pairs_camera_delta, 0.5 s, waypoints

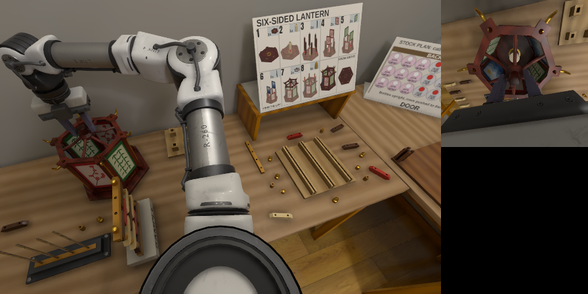R -400 -51 596, 0 62 79, 93 -29 23, 37. Base. Head 0 52. Camera 680, 0 -62 -79

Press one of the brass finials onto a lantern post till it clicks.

position x=+40 y=-22 z=-37 | base forward=+0 left=+0 turn_left=+0.0 | head pan=-0.1 tilt=-0.1
